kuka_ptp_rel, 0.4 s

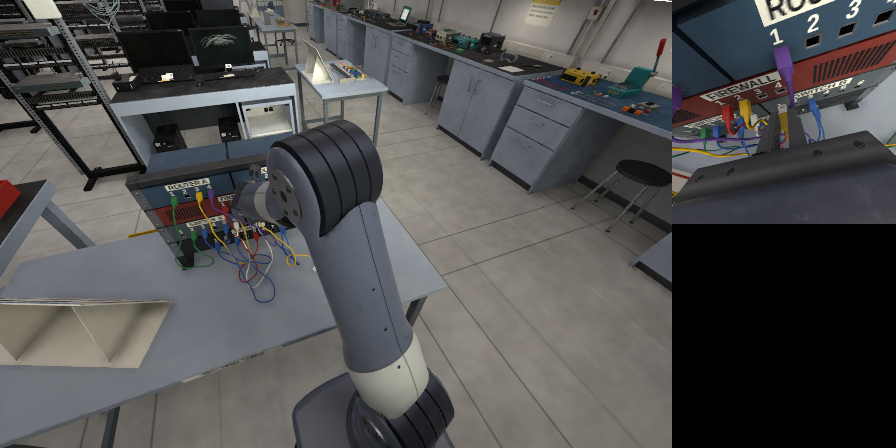R joints -19 34 88 -45 20 57, 644 149 237, 71 0 -70, 0 -100 0, 13. Torso joints 525. Base. Head -20 45. Camera 18 126 753, 66 -24 -71, -34 -94 0

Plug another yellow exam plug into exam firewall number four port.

PTP_REL {A1 0.31, A2 1.15, A3 -1.19, A4 0.39, A5 -0.16, A6 -0.60}
GRIP(0.0)
